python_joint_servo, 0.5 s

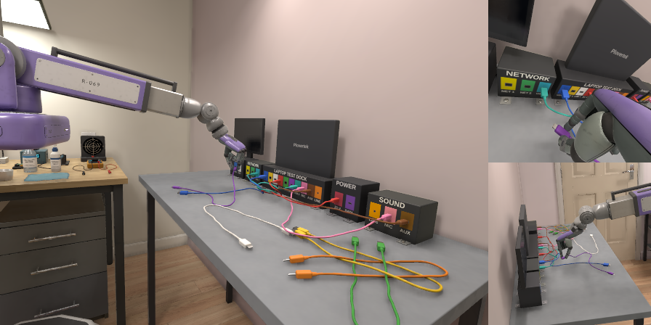R joints -5 80 86 -13 -46 39, 722 49 87, 4 17 -98, 91 -42 -4, 0, tips 15 36 122, 16 59 122, 7 32 70, -8 28 65, -16 31 56. Torso joints 682. Base. Camera 405 -894 248, 35 93 -14, 94 -34 5
arm.servo_j([-0.083, 1.400, 0.086, -0.227, -0.799, 0.685])
arm.gripper.move(0.000)
arm.move_thumb(0.015, 0.036, 0.122)
arm.move_index(0.016, 0.059, 0.122)
arm.move_middle(0.007, 0.032, 0.070)
arm.move_ring(-0.008, 0.028, 0.065)
arm.move_little(-0.016, 0.031, 0.056)
torso.move(0.682)
base.move(0.000, 0.000, 0.000)

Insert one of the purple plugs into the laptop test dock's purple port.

arm.servo_j([-0.023, 1.414, 0.129, -0.434, -0.919, 1.087])
arm.move_thumb(0.017, 0.046, 0.119)
arm.move_index(0.017, 0.050, 0.119)
arm.move_middle(0.007, 0.033, 0.070)
arm.move_ring(-0.008, 0.029, 0.064)
arm.move_little(-0.017, 0.031, 0.058)
